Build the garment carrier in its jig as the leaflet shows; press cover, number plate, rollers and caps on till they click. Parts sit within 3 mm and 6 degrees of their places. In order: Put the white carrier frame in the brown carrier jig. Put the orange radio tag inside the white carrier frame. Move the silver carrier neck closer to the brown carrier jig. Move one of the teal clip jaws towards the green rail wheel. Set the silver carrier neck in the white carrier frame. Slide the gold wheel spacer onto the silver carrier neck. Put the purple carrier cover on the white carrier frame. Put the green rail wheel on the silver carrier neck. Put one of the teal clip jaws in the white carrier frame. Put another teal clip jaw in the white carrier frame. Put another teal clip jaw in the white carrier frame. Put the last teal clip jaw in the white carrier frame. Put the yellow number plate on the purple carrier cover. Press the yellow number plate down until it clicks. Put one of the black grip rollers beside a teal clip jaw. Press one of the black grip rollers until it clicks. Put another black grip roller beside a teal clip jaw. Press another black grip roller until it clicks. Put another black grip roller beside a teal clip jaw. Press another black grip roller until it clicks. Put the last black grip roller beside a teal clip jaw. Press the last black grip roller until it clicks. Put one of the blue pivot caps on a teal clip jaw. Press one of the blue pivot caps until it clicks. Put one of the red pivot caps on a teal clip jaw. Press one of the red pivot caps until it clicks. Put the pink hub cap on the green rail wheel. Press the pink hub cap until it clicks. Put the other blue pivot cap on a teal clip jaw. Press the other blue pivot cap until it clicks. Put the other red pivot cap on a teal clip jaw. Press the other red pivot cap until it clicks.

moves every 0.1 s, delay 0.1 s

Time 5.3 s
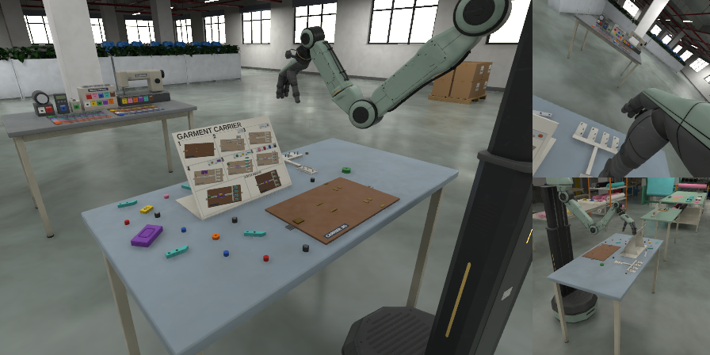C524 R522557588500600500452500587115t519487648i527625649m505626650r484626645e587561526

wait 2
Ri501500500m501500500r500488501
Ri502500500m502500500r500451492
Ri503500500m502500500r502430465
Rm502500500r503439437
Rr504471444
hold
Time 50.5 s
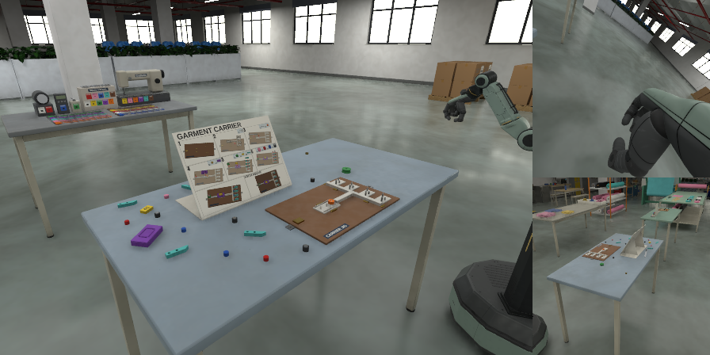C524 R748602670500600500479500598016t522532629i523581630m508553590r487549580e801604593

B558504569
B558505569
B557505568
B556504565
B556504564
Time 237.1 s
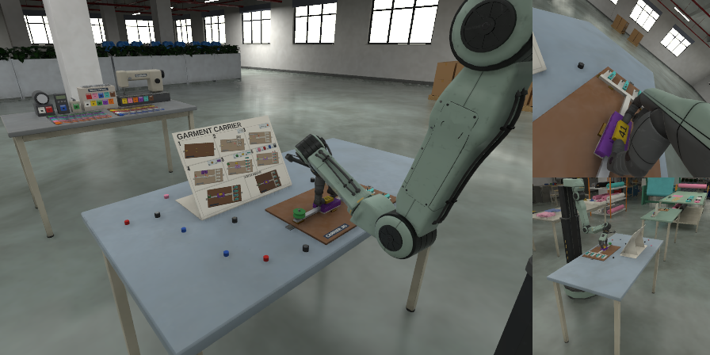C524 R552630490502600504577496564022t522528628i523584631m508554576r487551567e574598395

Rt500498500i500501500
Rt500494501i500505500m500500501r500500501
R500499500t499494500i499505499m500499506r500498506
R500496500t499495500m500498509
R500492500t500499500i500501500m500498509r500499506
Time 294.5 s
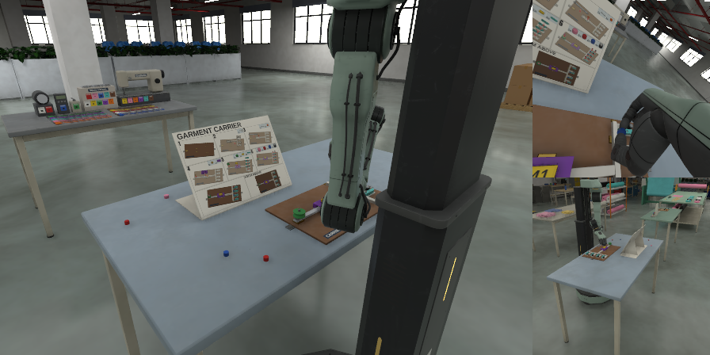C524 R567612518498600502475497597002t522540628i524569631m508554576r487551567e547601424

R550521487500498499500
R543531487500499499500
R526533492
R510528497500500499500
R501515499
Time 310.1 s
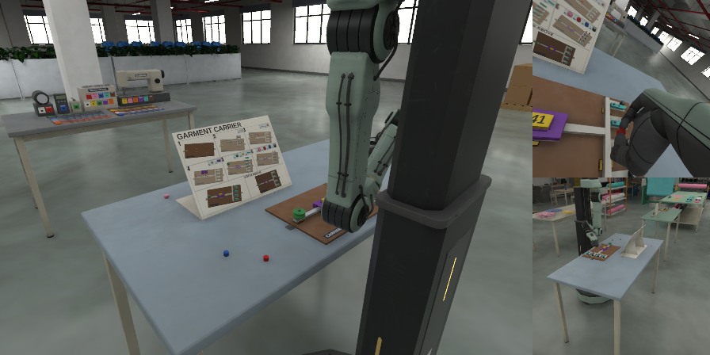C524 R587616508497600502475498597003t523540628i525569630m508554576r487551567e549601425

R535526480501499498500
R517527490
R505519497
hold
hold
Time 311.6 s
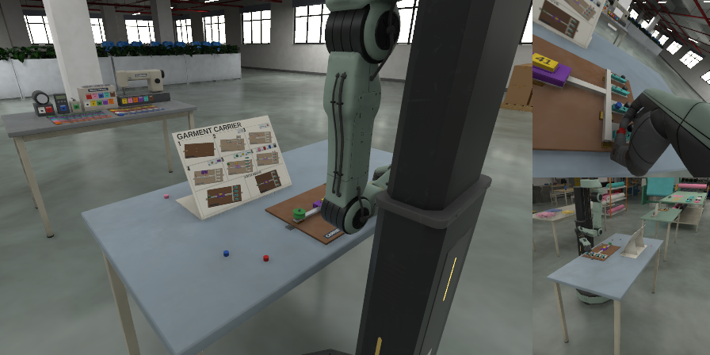C524 R602632500499600504473496596003t523540628i525569630m508554576r487551567e548601424

R500499500t500503499i500498499
Rt500500499i500499500
Rt500499500i500501500
Rt500499500
Rt500499500i500501499
Rt500499500i500501500
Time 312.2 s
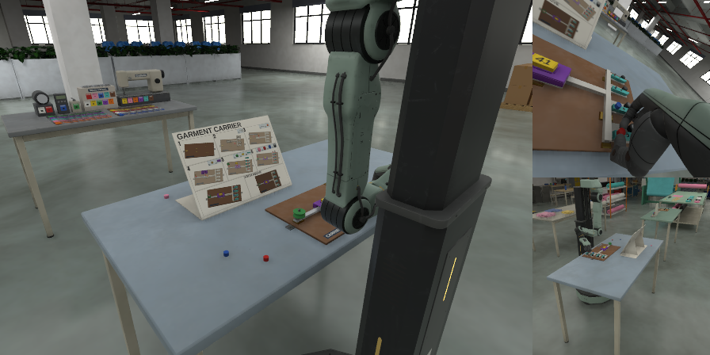C524 R602632500499600504473496596005t523538628i524570631m508554576r487551567e548601424

Rt500495501i499506500m500500501r500500501
R500499500t500495500i499507500m500499506r500498506
R500495500t500497500m500498509
R500491500t500501500m500498509r500499506
R500491499m500500507r500499507
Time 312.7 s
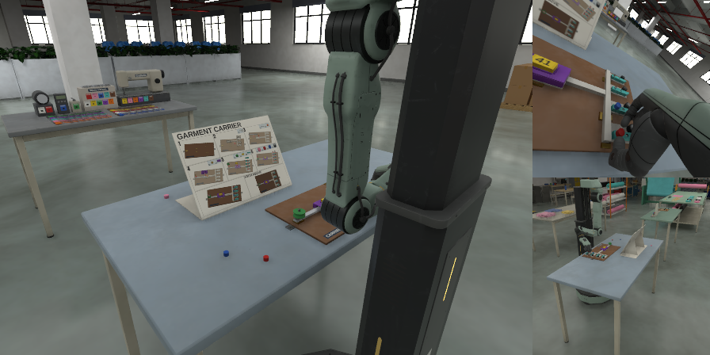C524 R602631500499600504473496596012t523533629i523577630m508553581r487550572e549601424

R502493497m500500505
R505496492r500499504
R507499488r500500502
R505503491
R502505497
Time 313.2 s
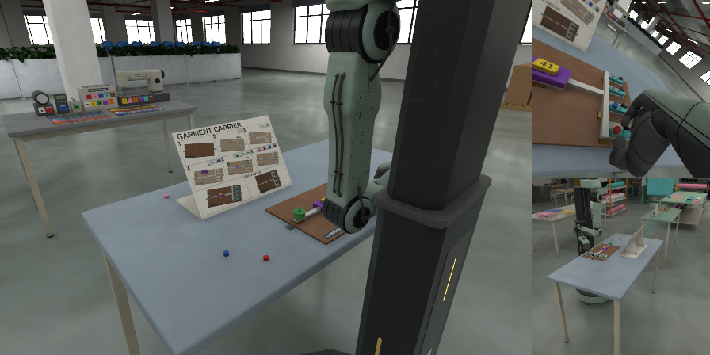C524 R604628496499600504473496596011t522535629i523578630m508552589r487548579e549601424

R500508500
R500511500
R500513499
R499515498i499501504
R499515498i499502506
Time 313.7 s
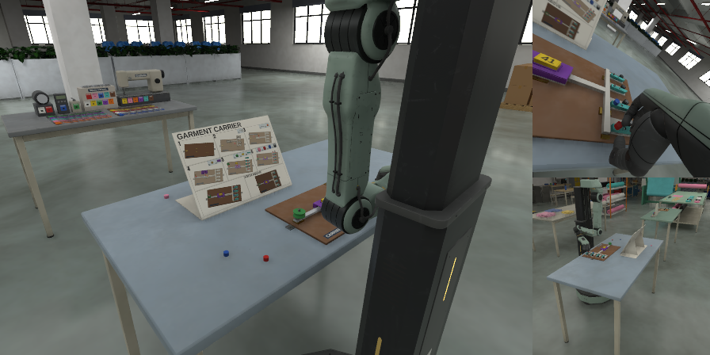C524 R605630496499600505473495596010t522535629i524576626m508552589r487549580e549601424

hold
R499513497498500499500i499503508
Ri498504509
R499510497t500498500i498506510
R499497497i498508510
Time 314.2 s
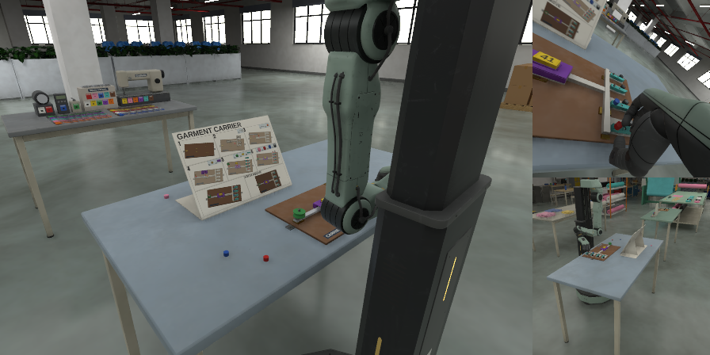C524 R605630496499600506473494596009t523535629i524576626m508552589r487549580e549601424

R499484498i498508509
R495482500i498508505
R488486500498499499500i500500498
R468490499495497498500i501496495
R449493499492496497500i501496495
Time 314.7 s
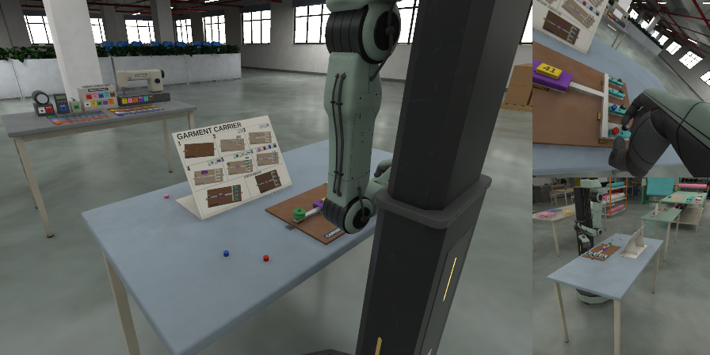C524 R603624496500600503472497596015t522533629i522584636m508552589r487549580e549601424

R445495499492496496500
R449495499493497497500i500499499
R453495498494497498500
R456496498495497498500
R459497498495497499500
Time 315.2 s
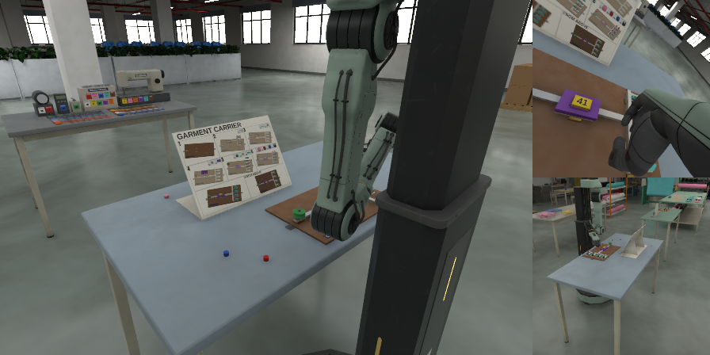C524 R575620494507599489467513593013t523533629i523580631m508552589r487549580e540600414

R460496498495497499500
R461496498496497499500
R462497498497497499500
R462497497497498499500
R462497496497498499500
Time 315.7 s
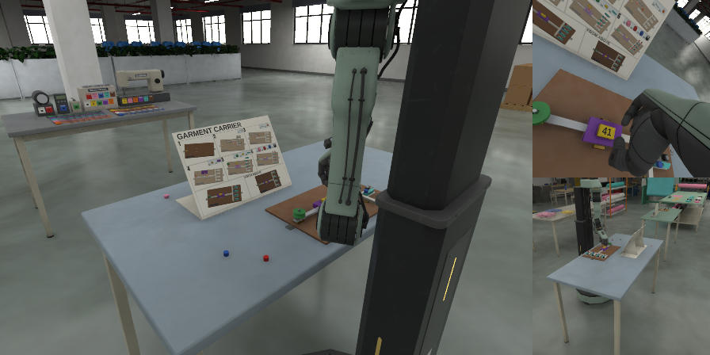C524 R553618492512597481462522590013t522533629i523579631m508552589r487549580e542600407

R462497496497498499500
R462497496497498499500
R462497495498498499500
R462497493499498500500
R462497492499498500500
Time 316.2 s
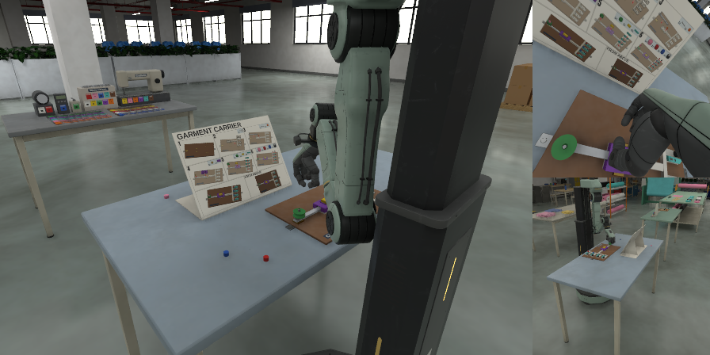C524 R532616490517596476460529587013t522533629i523579631m508552589r487549580e548600408

R463497491500498500500
R463498489501498500500
R464498488502499500500
R464497488502499500500
R464497487503499500500
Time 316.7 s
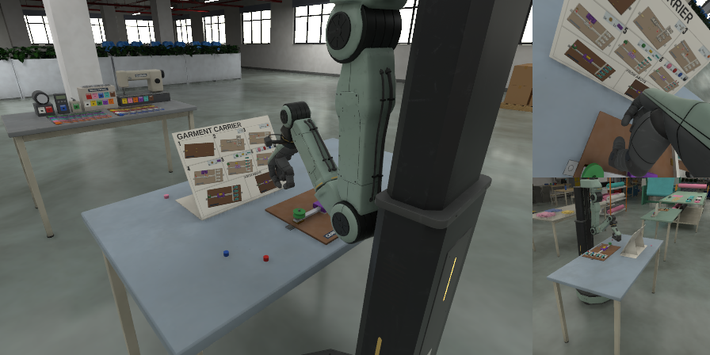C524 R511615484520596478458528586013t522533629i523579631m508552589r487549580e553600412

R465497487504499501500
R465497486504499501500
R465497485504500500500
R464498485505500501500
R463498486506499501500
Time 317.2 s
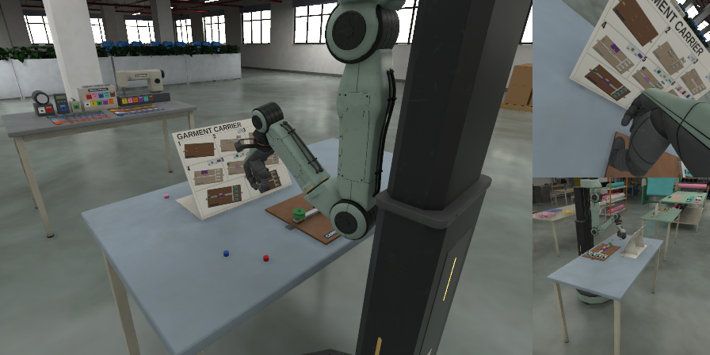C524 R492613477521597486457522588013t522533629i523579631m508552589r487549580e552601418

R462498485506500500500
R459498484507501501500
R456498484507501501500
R450499483508501500500
R443499483510502499500
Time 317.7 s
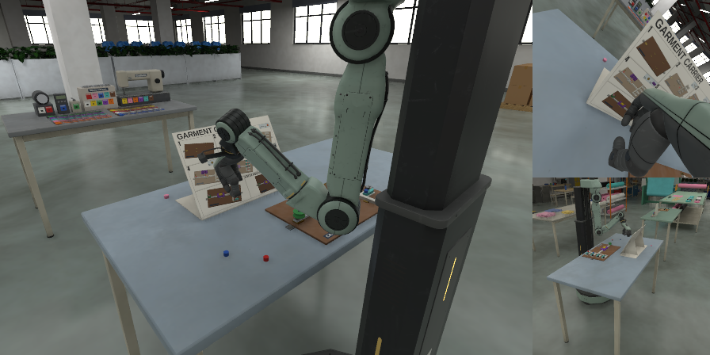C524 R469612469520598499457509590013t522533629i523579631m508552589r487549580e542601423

R440501486510504499500
R440503491509506499500
R445506499508506500500
R450508507507507500500
R455510515505508500500
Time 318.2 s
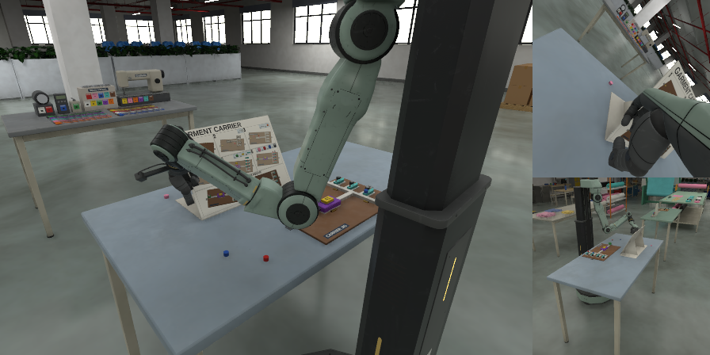C524 R437613463524596516466493594013t522533629i523579631m508552589r487549580e515596424

R459512525503509502500
R462515533501510504500
R468517543500511506500
R473518552498513508500
R480518558497514510500
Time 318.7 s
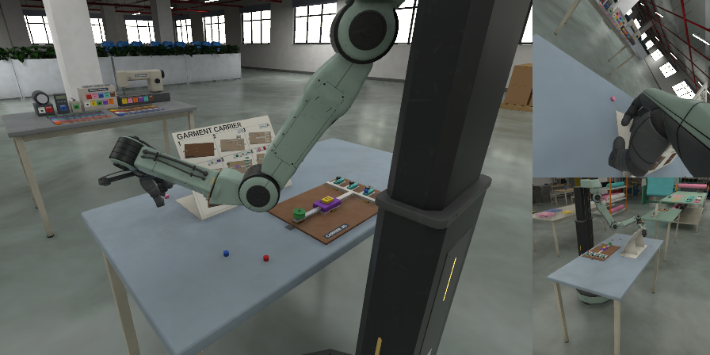C524 R414620478524596516484487598013t523533629i523579631m508552589r487549580e493586429

R486517561496513512500
R492517563496512514500
R496516561496512515500
R499514544497509512500
R501512523499504507500
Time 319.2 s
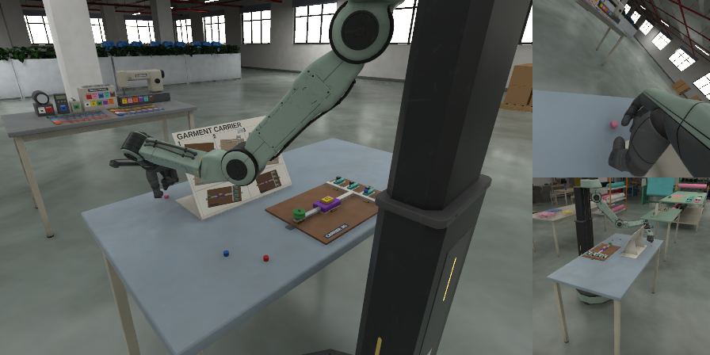C524 R406630509507600505511494599013t523533629i523579631m508552589r487549580e484576445

R502508508
R501503502501501501500
hold
R501500501
R501501501
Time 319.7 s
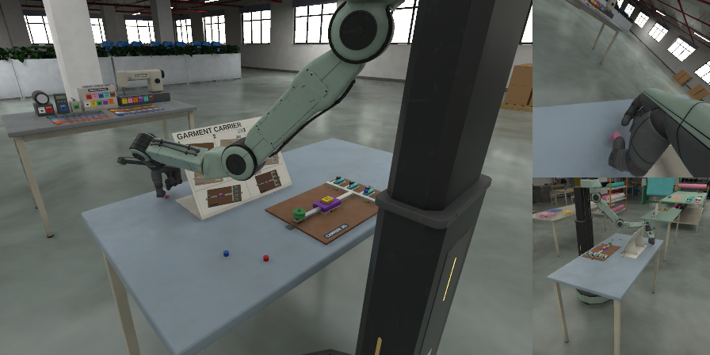C524 R405633515501600504515496599013t523533629i523579631m508552589r487549580e484575448

R501507500
R500513499
R500514499
R500510500
hold
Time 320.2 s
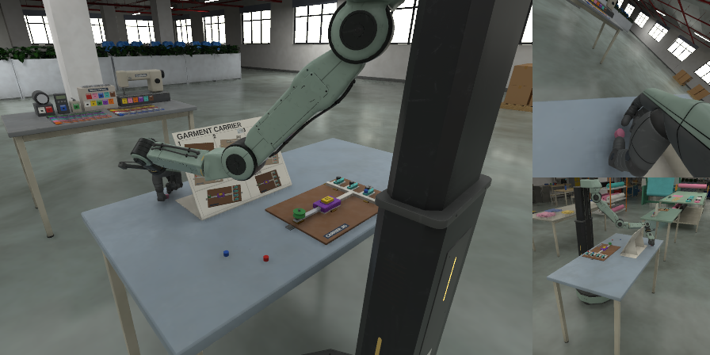C524 R405638515501600504515496599013t523533629i523579631m508552589r487549580e484575448

hold
R500502500t500501500i500498500
Rt500504500i501495500
Ri501495500
Rt500504500i501495500
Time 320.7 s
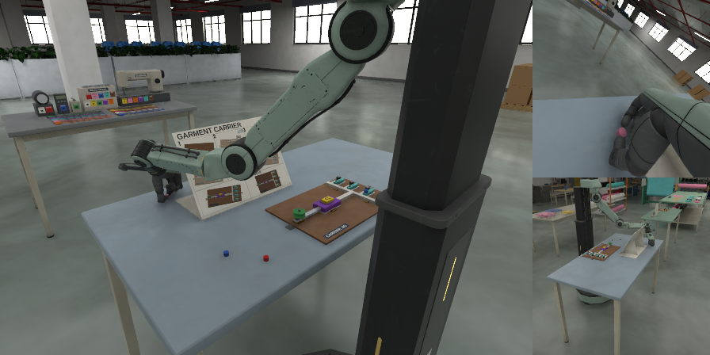C524 R405639515501600504515496599010t522535628i524576631m508552589r487549580e484575448

Ri500495500
Ri500495500
Rt500497500i499500500
Rt500500499i500499499m500500499r500500499
Rt501503498i501497498m500500496r500500496
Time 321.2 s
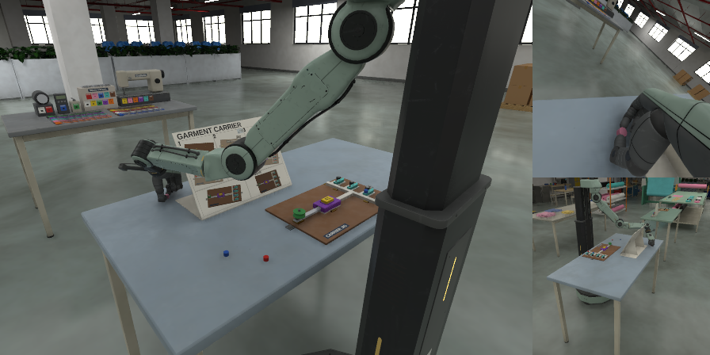C524 R405639515501600504515496599006t522537628i524572630m508552589r487549580e484575448

hold
R501499500t501504499i501496499m500500496r500500496
R500489498t500503500m500500496r500500497
R499478493t500501501i500498500m500500496r500500497
R498476474500499500500m500500496r500500497
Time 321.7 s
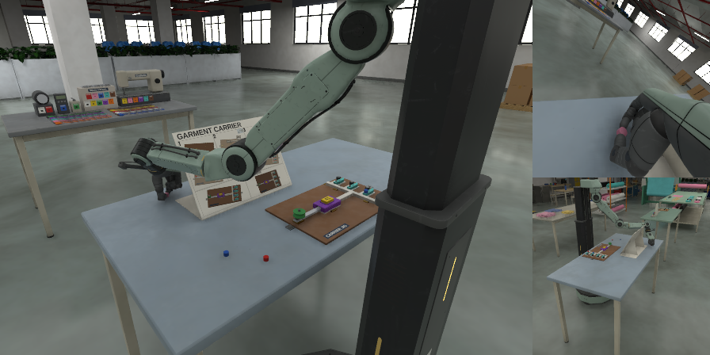C524 R405636514501600504515496599004t523538628i525571630m508552583r487549574e484575448

R498480453500498500500t500502499m500501497r500501498
R499486441500497500500t500503499r500501498
R501491439i500497499r500501498
R505495439499498499500t500504498i500496498m500501498r500501498
R510497440499497499500m500501497r500501498
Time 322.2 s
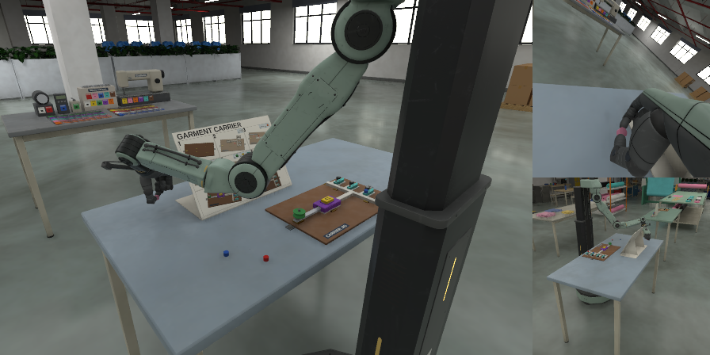C524 R405627487500600505512495599005t522538628i524571631m508553580r487550571e489582436

R519492444499497500500i501496498r500501498
R529485450499497500500t501505499i501495498m500500498r500501498
R539484463499496499500
R547487477499496499500
R554490493499496499500
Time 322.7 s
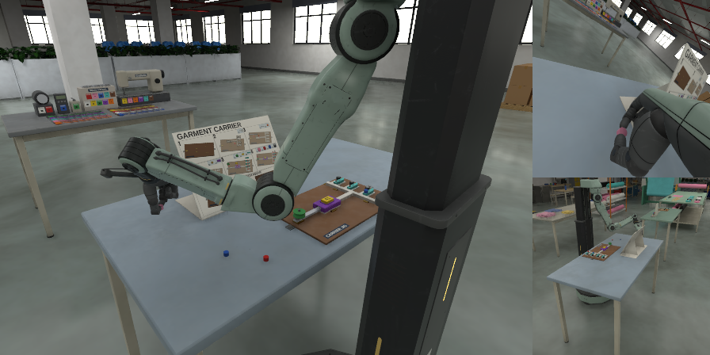C524 R420621461499600504505496600004t522538628i524570630m508554576r487551568e503591424

R558493506500497499500
R558496517500497499500
R557498524500497499500
R555499528500498499500
R553500531500498499500
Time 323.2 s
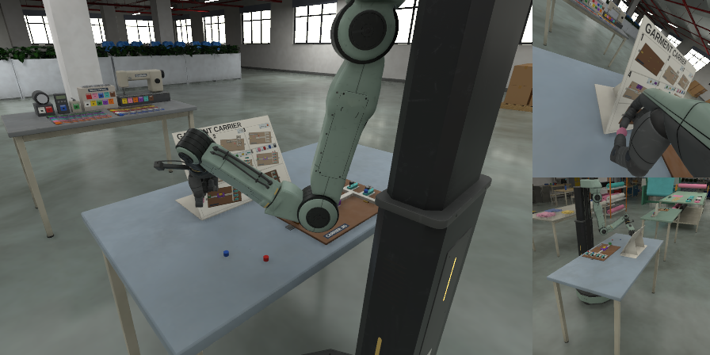C524 R452618468499600504498496600004t523538628i524570630m508554576r487551568e531600424

R544502528500498499500
R531503521
R517502512501500499500
hold
R500500501
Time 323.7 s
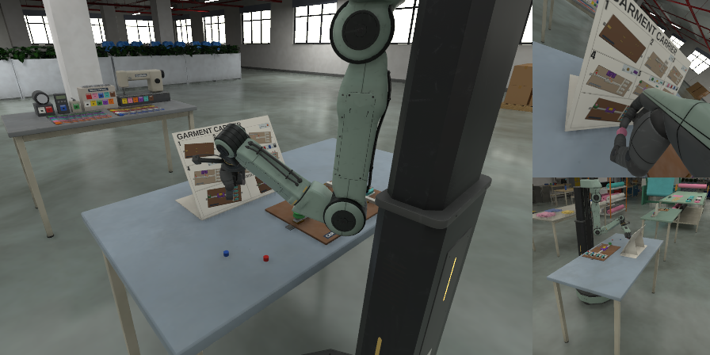C524 R469618479499600503496497600004t523538628i524570630m508554576r487551568e548601422

Rt500503499i500497499
Rt500502499i500498499m500500502r500499502
Rm500499504r500499503 B496500496
Rm500499504r500499503 B487500485
R501500499m500499503r500499503 B476501472
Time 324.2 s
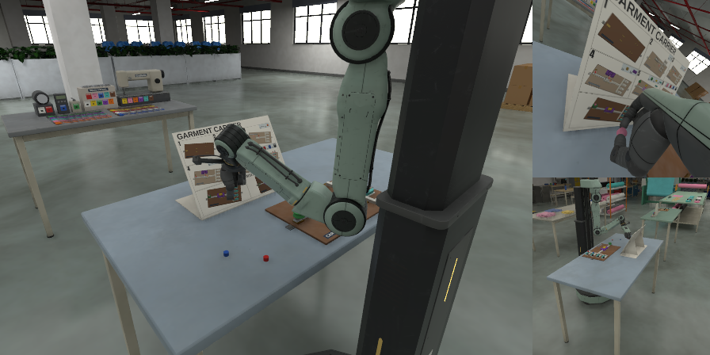C524 R470619479500600504497496600005t522538628i524571631m508553579r487550570e548601421

B467501460
R503498499 B459502452
B454502446
R500500500 B452503443
B452503444
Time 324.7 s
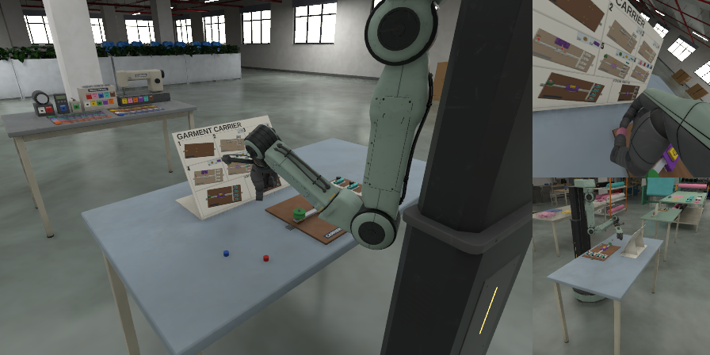C524 R498618477501600504514496599004t522538628i524571631m508552581r487550572e562601408

B455502449
B462502457
B470501464
B480501477
R498501501 B491500490
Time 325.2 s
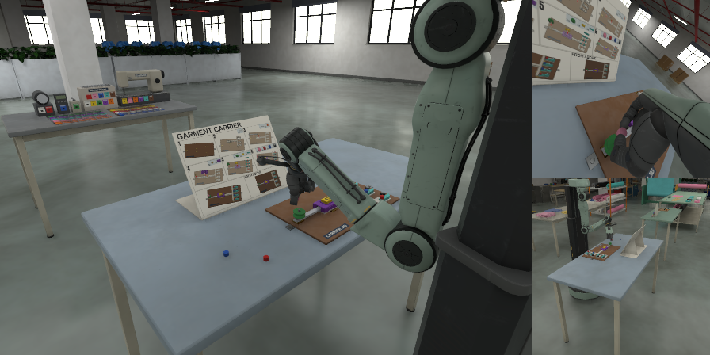C524 R524618469501600504531496595004t522538628i524571631m508552581r487550572e576601389

hold
hold
hold
hold
hold
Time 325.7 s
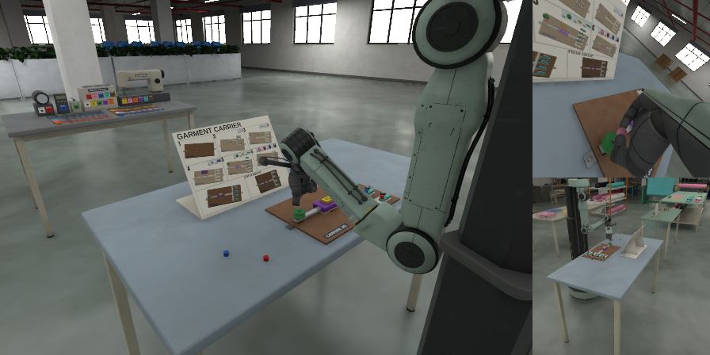C524 R524619469501600504532496595004t522538628i524571631m508552581r487550572e577601387

hold
hold
R501506500
R502512499
R502514498
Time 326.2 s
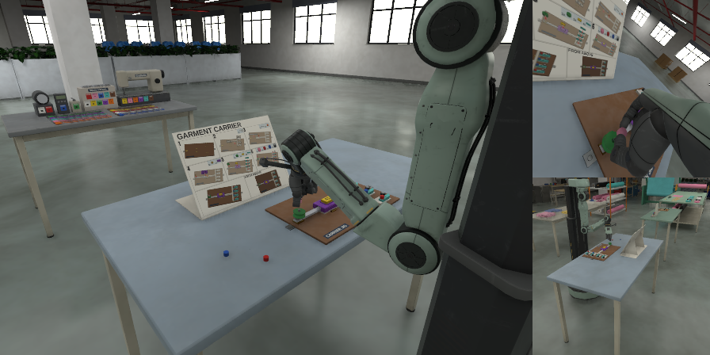C524 R525620469501600504532496595004t522538628i524571631m508552581r487550572e578601387

R502513498
R500510500
R500507500
R500505500
R500504500
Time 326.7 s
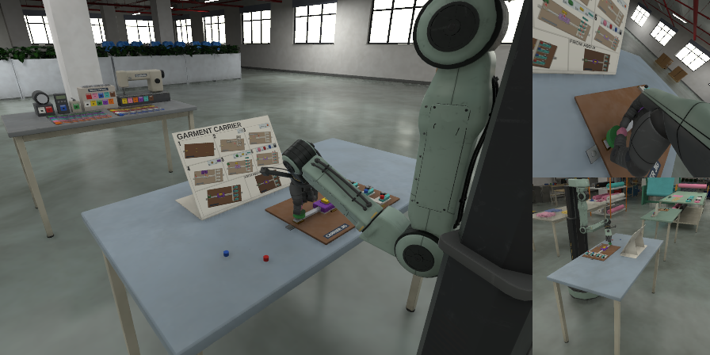C524 R525626468501600504532496595004t522538628i524571631m508552581r487550572e580601384

hold
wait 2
Rt500501500i500498500
R500499500t500501500i500499500
Rt500499500i500501500
hold
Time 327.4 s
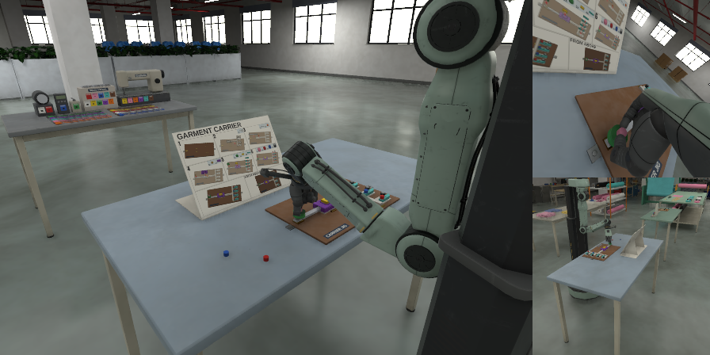C524 R525627468501600504532496595005t522538629i524571631m508552581r487550572e581601384

Rt500499499i500501499
Rt500498500i500502500
Rt500494501i499506500
R500499500t500495501i499507500m500500504r500499504
R500495500t500498500m500500506r500499505
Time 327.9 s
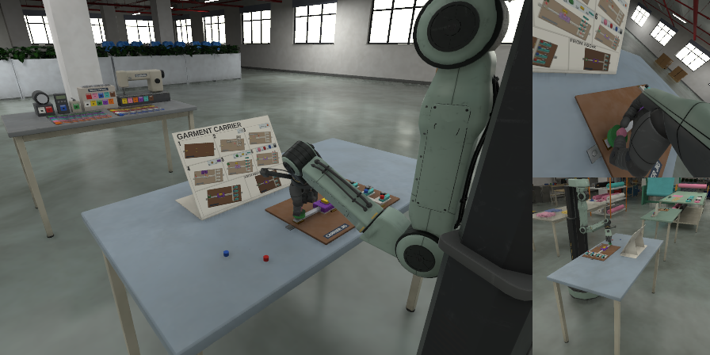C524 R525627468501600504532496595010t522535628i524574631m508553581r487550572e581601384

R500491500t500501500i500502500m500500507r500499506
R500491499t500502500
R501493496m500500503
R501496489r500500501
R500500485
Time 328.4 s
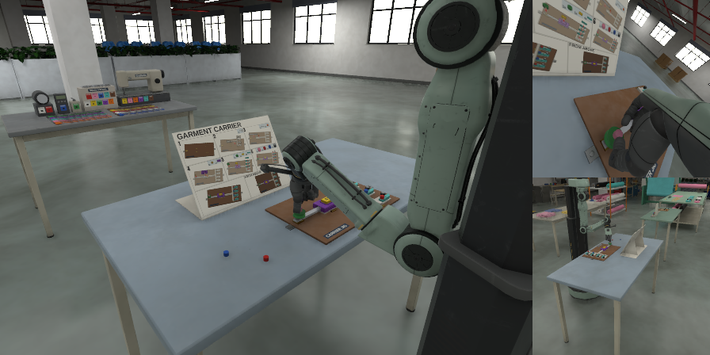C524 R525623467501600504532496595013t522533629i523579631m508552588r487548579e580601385

R500503489
R500504496
R500508500
R500511500
R500513499
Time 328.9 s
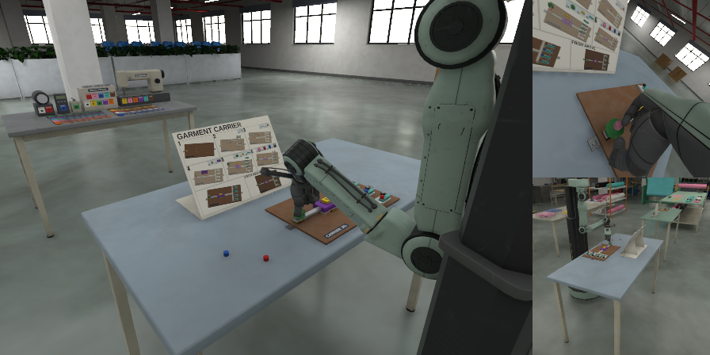C524 R526624463501600504532495595013t522533629i524578629m508552589r487548579e583600383

R500515499
R499514499i499502504
Ri499503506
hold
Ri498504508
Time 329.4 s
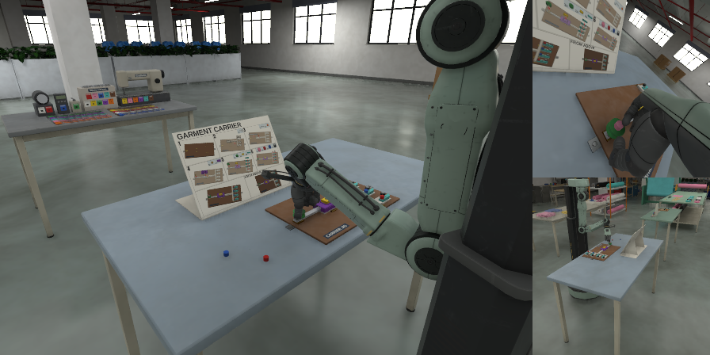C524 R526625464500600506533494594012t522534629i524577626m508552589r487548579e584600382

R499511498t500501500i498504506
R499501498i499503505
R499491498t500503499i499502503m500500499r500500499
R500485500t500505498i500498500m500500496r500500497
R499483499t501506498i501496498r500500496
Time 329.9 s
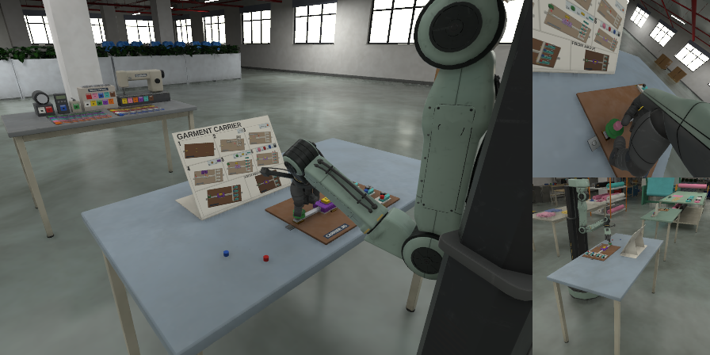C524 R525623463501600504532495595011t522535628i523580630m508552589r487548579e583601383

R490492493500497500500m500500496
R478503486500494500500t500496501i500501501m500500504r500500503
R464510478499490500500t499495502i499501502
R454513471499487500500
R450513468500486500500
